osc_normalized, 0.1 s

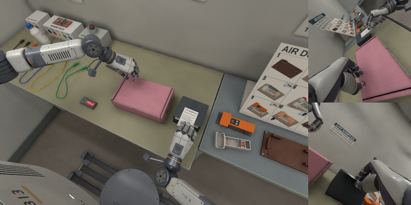R 467 -186 83, 89 -2 -46, 46 -1 89, 2, tips 15 39 125, 21 55 127, 4 55 126, -12 52 122, -28 51 110. L 570 136 134, 13 3 -99, -24 97 -1, 19, tips 15 -30 124, 21 -63 126, 5 -63 125, -13 -64 122, -27 -66 109. Base. Camera 229 -204 734, 39 26 -88, 43 -90 -7

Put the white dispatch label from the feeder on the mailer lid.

[-0.005, -0.001, 0.028, 0.000, 0.000, 0.000, 0.99, 0.001, 0.015, -0.007, -0.002, -0.006, -0.004, 0.000, 0.000, 0.000, 0.000, 0.000, 0.000, 0.000, 0.000, 0.000, 0.000, 0.000, 0.000, 0.000, 0.000, 0.000, 0.62, 0.000, 0.000, 0.000, 0.000, 0.000, 0.000, -0.007, 0.002, -0.001, 0.000, 0.000, 0.000, 0.000, 0.000, 0.000, 0.000, 0.000, 0.000]
